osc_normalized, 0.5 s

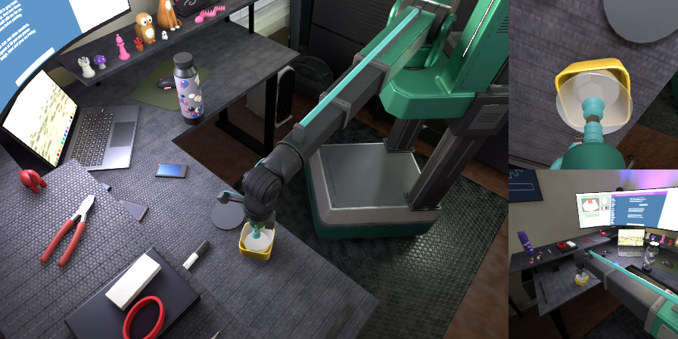R 596 594 54, 6 7 -100, -19 -98 -8, 40. Camera 620 1021 838, -3 -63 -77, -100 4 0

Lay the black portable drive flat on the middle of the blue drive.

[0.526, -0.210, 0.318, 0.373, -0.388, -0.158, -1.00]
